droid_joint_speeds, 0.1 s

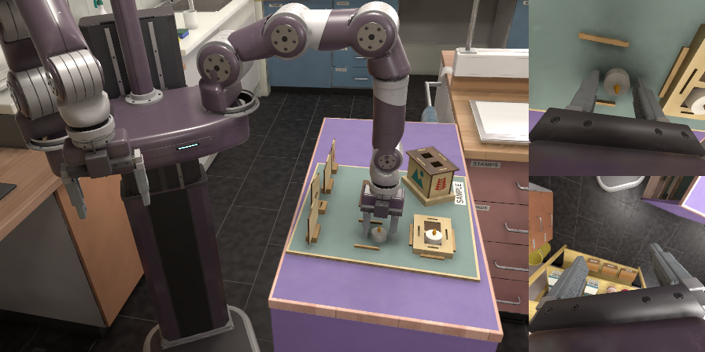R joints -22 12 5 126 0 37 21, 342 -76 333, 0 0 -100, 0 100 0, 94. L joints 58 67 9 102 2 3 -93, 251 489 28, 0 -1 -100, 54 84 -1, 52. Torso joints 880. Base. Camera 1014 25 773, -81 20 -55, 28 96 -7

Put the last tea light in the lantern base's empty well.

[-0.01, 0.01, 0.00, -0.01, 0.00, 0.01, 0.01, 0.00, 0.00, 0.00, 0.02, 0.00, 0.08, -0.05, -0.08, 0.45, 0.000, 0.000, 0.000, 0.00]
